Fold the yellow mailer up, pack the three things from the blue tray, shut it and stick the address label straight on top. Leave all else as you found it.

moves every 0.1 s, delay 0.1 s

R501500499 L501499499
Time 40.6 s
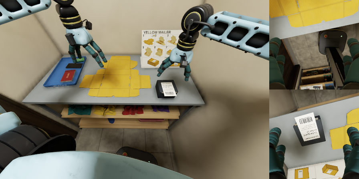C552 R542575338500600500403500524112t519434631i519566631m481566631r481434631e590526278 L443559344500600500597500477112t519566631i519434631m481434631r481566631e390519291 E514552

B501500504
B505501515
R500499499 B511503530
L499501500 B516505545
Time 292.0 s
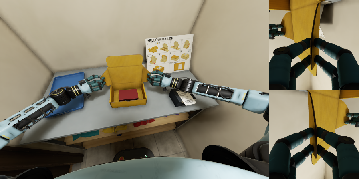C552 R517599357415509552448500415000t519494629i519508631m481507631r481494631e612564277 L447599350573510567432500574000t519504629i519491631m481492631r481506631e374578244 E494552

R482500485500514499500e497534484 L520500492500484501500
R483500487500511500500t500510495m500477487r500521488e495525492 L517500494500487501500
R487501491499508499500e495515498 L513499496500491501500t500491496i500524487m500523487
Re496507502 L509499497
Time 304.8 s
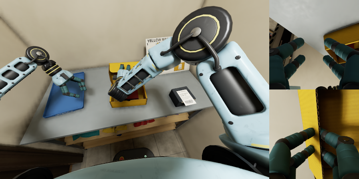C552 R482590364508524597493597477000t519495629i519508631m481508631r481495629e530521303 L418600328546587480541500591034t519525631i519475631m481475631r481526631e376559265 E494552

R503473477472500494500t500520489i500464472
R503472478470499494500
R503473480471499494500
R502480486478499496500i500463470m500464472r500530479
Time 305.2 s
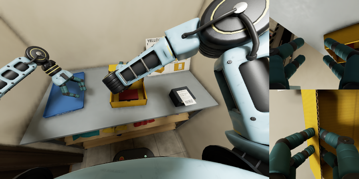C552 R483582356510551585499586449000t519495629i519508631m481508631r481495629e542513303 L418600328546587480541500591034t519525631i519475631m481475631r481526631e375559265 E494552

hold
hold
hold
hold
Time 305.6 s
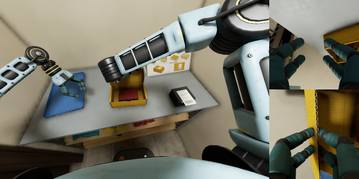C552 R483579354511560579501579439000t519495629i519507631m481507631r481495629e545512302 L418600328546587480541500591034t519525631i519475631m481475631r481526631e375559265 E494552

hold
R501500496501500500500t500515492i500470479m500471480r500523486
R502500493502500501500t500505498i500489495m500489495r500508496
R503498489t500499500i500501500m500501500r500499500
R503496485t500497500i500503500m500503500r500497500
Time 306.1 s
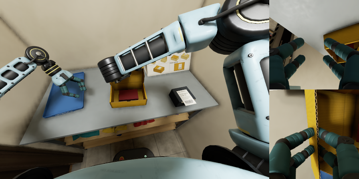C552 R483579353511560580500580440000t519494630i519508631m481508631r481494629e545512302 L418600328546587480541500591034t519525631i519475631m481475631r481526631e375559265 E494552

R503493479t500496500i500505500m500505500r500496500
R504489477498499500500t500481501i500518499m500517499r500481501
R503480490486495502500t500471501i500528499m500528499r500470501
R502471509472490503500t500474501i500525500m500525500r500473501
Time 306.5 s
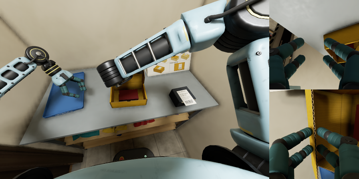C552 R483577347510560579501580440022t519481631i519520631m481519631r481483630e547509300 L418600328546587480541500591034t519525631i519475631m481475631r481526631e375559265 E494552

R501469527460488505500
R501473537454488505500
R499486540453491504500
R497497540455494502500r500498500
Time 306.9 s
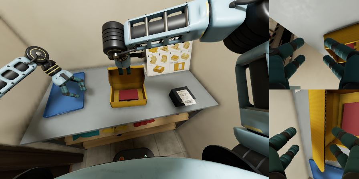C552 R483570353503583556505555417062t519461631i519539631m481539631r481462631e555512303 L418600328546587480541500591034t519525631i519475631m481475631r481526631e375559265 E494552

R497510531464497501500
R498519521478498501500
R500523504
R503523489
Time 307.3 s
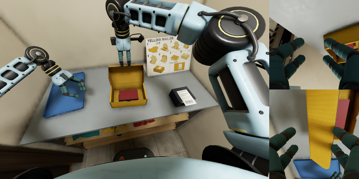C552 R482571362499599516509516402064t519461631i519540631m481541631r481460631e544523308 L418600328546587480541500591034t519525631i519475631m481475631r481526631e375559264 E494552

R505522479m500499500
R504522475
R504523478
R503523484i500499499
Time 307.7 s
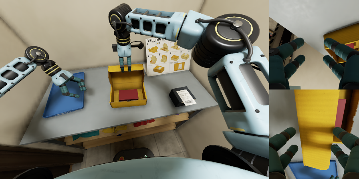C552 R483579358499599514509514401064t519461631i519540631m481541631r481460631e549525309 L418600328546587480541500591034t519525631i519475631m481475631r481526631e375559265 E494552

R502519491m500499500
R502512495
R501507497499500500500
hold
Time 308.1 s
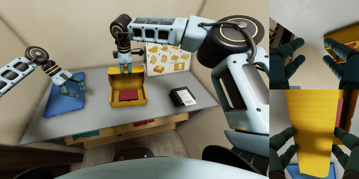C552 R483583355499599515509515402064t519459631i519539630m481540631r481459631e551526310 L418600328546587480541500591034t519525631i519475631m481475631r481526631e375559265 E494552

Ri500501501r500501501
hold
Ri500498501m500499500
R501500500t500505500i500492500m500493500r500508500
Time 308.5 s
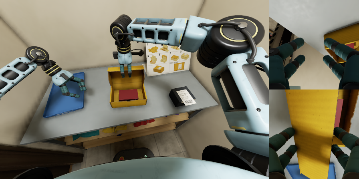C552 R483584355499599515509515402065t519460631i519540631m481540631r481459631e551527310 L418600328546587480541500591034t519525631i519475631m481475631r481526631e375559265 E494552

R501487499t500507500i500489499m500489499r500511499
R502477496t500508500i500488499m500488499r500512499
R502473493t500510499i500487498m500488498r500513498
R502472493t500496500i500508500m500507500r500494500
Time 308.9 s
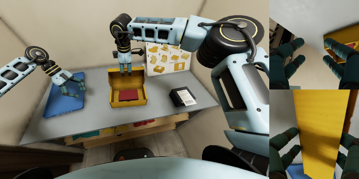C552 R483581354499599514509514401045t519467631i519529631m481529630r481470631e551525309 L418600328546587480541500591034t519525631i519475631m481475631r481526631e375559264 E494552

R502472495
R501476501i500511501r500490501
R501480508
R500487516
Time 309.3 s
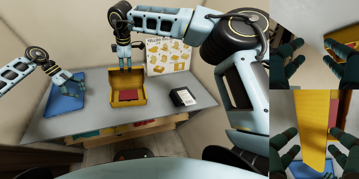C552 R483574354499599514509514401057t519463631i519536631m481536631r481464631e551522308 L418600328546587480541500591034t519525631i519475631m481475631r481526631e375559264 E494552

R499494522
R499499520
hold
hold
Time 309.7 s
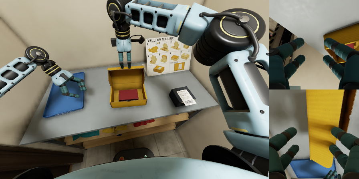C552 R483571359499599513509513401059t519462631i519537631m481537631r481462631e546523308 L418600328546587480541500591034t519525631i519475631m481475631r481526631e375559264 E494552

hold
hold
hold
R501501500
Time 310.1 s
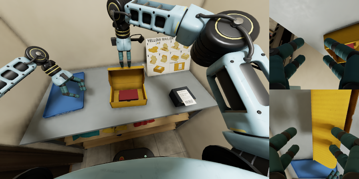C552 R482571361499599513509513401059t519462631i519537631m481537631r481462631e545524308 L418600328546587480541500591034t519525631i519475631m481475631r481526631e375559264 E494552

R501506501
R502512500
R502516495
R503518488
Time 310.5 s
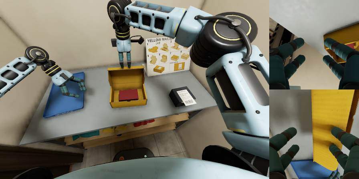C552 R482574361499599513509514401059t519462631i519537631m481537631r481462631e545525309 L418600328546587480541500591034t519525631i519475631m481475631r481526631e375559264 E494552

R503519485e511500501
R503519484i500501500
R503519487
R502519488
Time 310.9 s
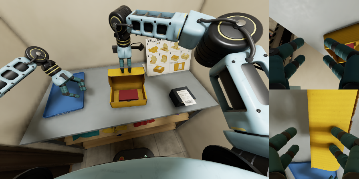C552 R483579358499599514509514401059t519462631i519537631m481537631r481462631e548525309 L418600328546587480541500591034t519525631i519475631m481475631r481526631e375559264 E494552

R502520490
R502519490i500501500
R502514493
R502509495
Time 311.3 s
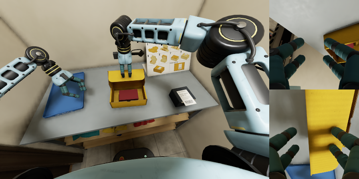C552 R483585355499599514509514401059t519462631i519538631m481537631r481462631e551526309 L418600328546587480541500591034t519525631i519475631m481475631r481526631e375559264 E494552

Ri500501500m500501501
hold
hold
Ri500501500
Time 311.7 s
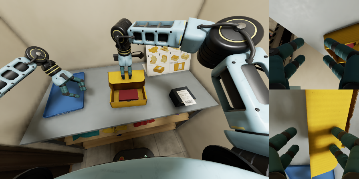C552 R483586354499599513509513401060t519462631i519538631m481538631r481462631e551526310 L418600328546587480541500591034t519525631i519475631m481475631r481526631e375559265 E494552

R501501498t500505500i500496500m500496500r500505500
R502508491501500500500t500507499i500490499m500490499r500510499
R503516484502500500500t500516497i500475495m500475495r500525495
R503522482503500500500t500525493i500462487m500462487r500537487
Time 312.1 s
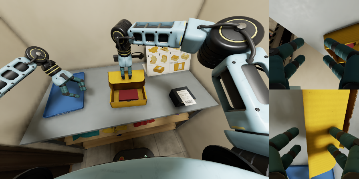C552 R483587353499599513509514401048t519468630i519532630m481531631r481469631e552526310 L418600328546587480541500591034t519525631i519475631m481475631r481526631e375559265 E494552

R503524482504500501500t500496501i500506501m500506501r500494501
R503527479507500501500t500486503i500519504m500517503r500484503
R504531476509500501500t500482504i500525505m500524505r500479504
R504533474513500501500t500494501i500517502m500517502r500486502
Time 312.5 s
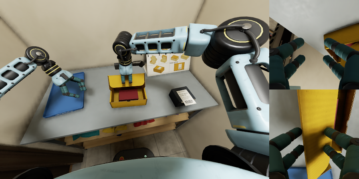C552 R484596346498598520509521403050t519466631i519532631m481532631r481466631e556527310 L418600328546587480541500591034t519525631i519475631m481475631r481526631e375559265 E494552

R504532474516500501500i500511501m500511501
R503531476519499502500t500505499i500492499m500492499r500506499
R503529478520499502500t500506499i500484498m500483498r500513498
R502528482518499503500i500483498r500513498
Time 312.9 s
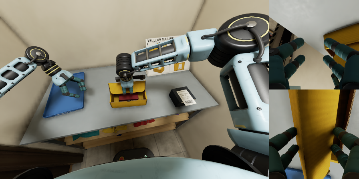C552 R484604340497593536509536407057t519465631i519538631m481538631r481464631e557525309 L418600328546587480541500591034t519525631i519475631m481475631r481526631e375559265 E494552

R502526486515500502500t500505500
R502521489510500502500i500495499m500494499
R502516491504500501500e491503501
R502511493494500500500
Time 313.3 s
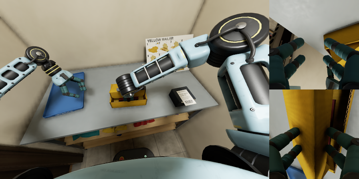C552 R485612336495586550508551414044t519468631i519528630m481528631r481468631e554525309 L418600328546587480541500591034t519525631i519475631m481475631r481526631e375559265 E494552

R501507494485500498500
R501504495478500498500
R501503495473500498500i500499500m500498500r500504500
R501504496470500498500t500501500i500501500m500499500r500502500
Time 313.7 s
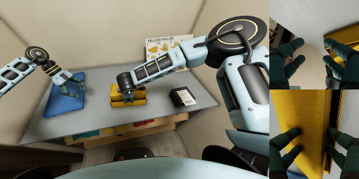C552 R485614334497594534509534407045t519468631i519529630m481529631r481468631e555528310 L418600328546587480541500591034t519525631i519475631m481475631r481526631e375559265 E494552

R501505496468499498500t500499500i500501500m500501500r500501500
R501506497468499498500i500501500r500501500
R501507498470499498500r500501500
R501508499474500498500t500501500r500502500
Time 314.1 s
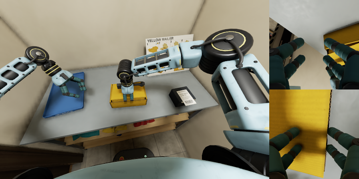C552 R485616333500600506510506401048t519467631i519531631m481531631r481467631e556533312 L418600328546587480541500591034t519525631i519475631m481475631r481526631e375559265 E494552

R500508499479500498500m500501500
R500507499486500499500
R501505499i500501500r500501500
hold
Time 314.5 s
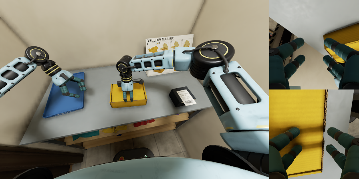C552 R485618332502599485509485402047t519468631i519531631m481531631r481468631e553541313 L418600328546587480541500591034t519525631i519475631m481475631r481526631e375559264 E494552

R501504499498500500500
hold
hold
Rr500499500
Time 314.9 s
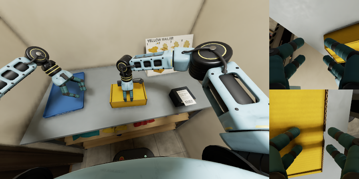C552 R485618333502599483509483402047t519468630i519531631m481531631r481469631e552541314 L418600328546587480541500591034t519525631i519475631m481475631r481526631e375559265 E494552

Rm500501500
R502501498t500502500i500495500m500495500r500503500
R507489498502499501500t500510499i500483497m500483497r500516497
R514473499506499501500t500518496i500472492m500472491r500527492
R528459506511499502500t500519495i500473490m500473490r500527491
R543454513515498502500t500496502i500509503m500509503r500492503
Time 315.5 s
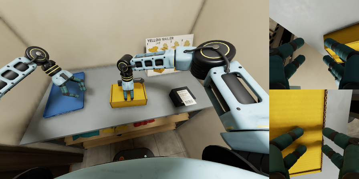C552 R487614333501599487510487401014t519482628i519512626m481512626r481487626e557537312 L418600328546587479541500591034t519525631i519475631m481475631r481526631e376559264 E494552

R558465523517498503500
R562478527516498503500m500518506
R547490522r500492502
R527496512506499500500
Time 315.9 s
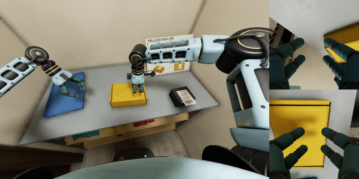C552 R503604340498600504512504401033t519475631i519524631m481524631r481476631e574531308 L418600328546587480541500591034t519525631i519475631m481475631r481526631e375559265 E494552

R511499504
hold
hold
hold
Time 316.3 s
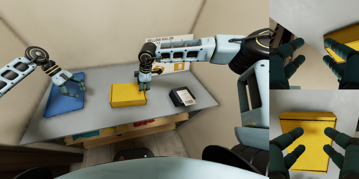C552 R507603342498600507513507401035t519474631i519525631m481526631r481475631e576531307 L418600328546587480541500591034t519525631i519475631m481475631r481526631e375559264 E494552

hold
R505499500501500500500 L502498499
R511498503502500501500 L502498498
R530498513507499502500
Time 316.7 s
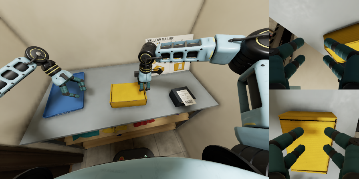C552 R508603342498600507513507401035t519474631i519525631m481526631r481475631e577530307 L418600328546587480541500591034t519525631i519475631m481475631r481526631e375559264 E494552

R551498525511499502500
R568498533515498503500
R577498536517498503500
R582498533519498503500e556511460
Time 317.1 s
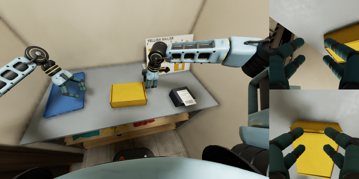C552 R519603348496599516514516402035t519474631i519526631m481526631r481475631e587531302 L418599328546587480541500591034t519525631i519475631m481475631r481526631e375559264 E494552

R584499523520498502500e558516451
R583500499521498502500
R579502473521497503500
R570503448516497504500 L501499499
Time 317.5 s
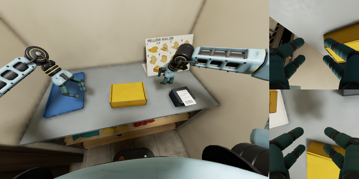C552 R547602356491592538515539409035t519474631i519526631m481526631r481474631e611539281 L418600327546587480541500591034t519525631i519475631m481475631r481526631e375559264 E494552

R562504433510498505500
R557504426498499508500
R554506425489500511500e505556398
R550514431487500513500e491549408
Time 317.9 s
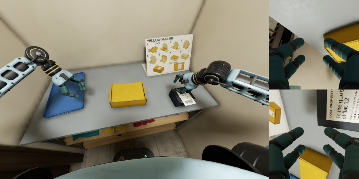C552 R565603341486587547515549414035t519474631i519526631m481526631r481474631e621553255 L418599328546587480541500591034t519525631i519475631m481475631r481526631e374559265 E494552

R545524441492500512500e481543416
R536535456505500506500e472535420
R528540470517500499500e468522425
R517531482518500495500e474511445
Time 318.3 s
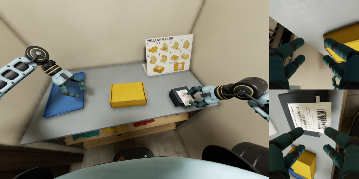C552 R580611321475587543509546412035t519474631i519526631m481526631r481474631e614569221 L418599328546587480541500591034t519525631i519475631m481475631r481526631e375559265 E494552

R509518490
hold
R501502498502500499500
hold
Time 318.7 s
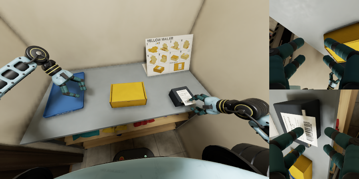C552 R584617318478582554511557418035t519474631i519526631m481526631r481474631e610570214 L418599328546587480541500591034t519525631i519475631m481475631r481526631e375559266 E494552

hold
hold
hold
L499500499
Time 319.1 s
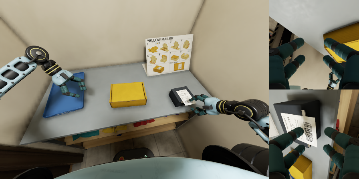C552 R584617318478581554511557419035t519474631i519526631m481526631r481474631e610570213 L418599328546587480541500591034t519525631i519475631m481475631r481526631e375559265 E494552

R499500500 L499500499
hold
hold
hold
R499503502503500499500t500505500i500495500m500495500r500505500
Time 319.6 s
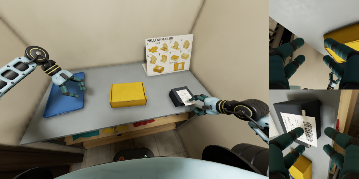C552 R583617318479581554511557419035t519474631i519526631m481526631r481474631e610570213 L418599328546587480541500591034t519525631i519475631m481475631r481526631e375559265 E494552

R497508506505500497500e504494502
R497512509508500496500t500505500i500495500m500495500r500505500e504494503
R496513510510500495500t500505500i500495500m500495500r500505500e504493503
R497512509512500496500t500505500i500495500m500495500r500505500e501496499
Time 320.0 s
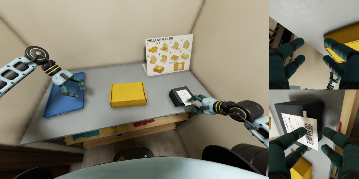C552 R583620321481578559513562423023t519481631i519520631m481520631r481480631e611569214 L418599328546587480541500591034t519525631i519475631m481475631r481526631e375559265 E494552

R497509506512500496500t500505500i500495500m500495500r500505500e499498497
R498505503509500497500t500505500i500495500m500495500r500505500e498500497
R498502501t500505500i500495500m500495500r500505500e499500498
Rt500505500i500495500m500495500r500505500
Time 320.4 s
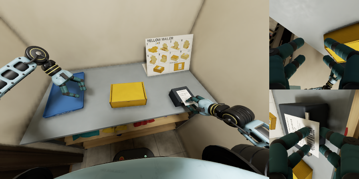C552 R582622323484573567516569429013t519486631i519515631m481515631r481485631e611568213 L418599328546587480541500591034t519525631i519475631m481475631r481526631e375559265 E494552

Rt500505500i500495500m500495500r500505500
Rt500505500i500495500m500495500r500505500
Rt499500500i500499500m500497500r500503500
Rt500505498i500493497m500493497r500507497
